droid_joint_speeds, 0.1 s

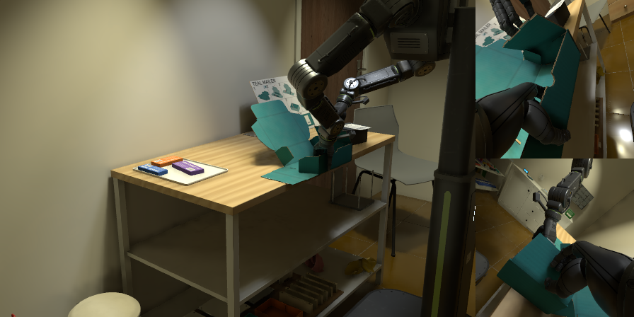R joints 28 44 -61 91 -84 47 107, 399 -112 914, 0 19 -98, 2 98 19, 22, tips 13 26 102, 17 61 104, 4 62 104, -10 67 102, -23 69 92. L joints 43 33 -108 95 3 -36 64, 345 52 816, -5 5 -100, -71 71 7, 56, tips 13 -9 104, 18 -75 105, 3 -80 104, -10 -68 102, -23 -69 92. Torso joints 917. Base. Camera -521 1587 1339, 62 -73 -27, -76 -64 -1

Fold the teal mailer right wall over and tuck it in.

[-0.26, -0.12, 0.21, -0.26, 0.42, -0.09, -0.56, 0.43, 0.000, 0.000, 0.000, 0.000, 0.000, 0.000, 0.000, 0.015, 0.000, -0.004, -0.009, -0.001, 0.000, 0.000, 0.000, 0.00, 0.00, 0.00, 0.00, 0.00, 0.00, 0.00, 0.49, 0.000, 0.000, 0.000, 0.000, 0.000, 0.000, 0.000, 0.000, 0.000, 0.000, 0.000, 0.000, 0.000, 0.000, 0.000, 0.000, 0.000, 0.000, 0.00]
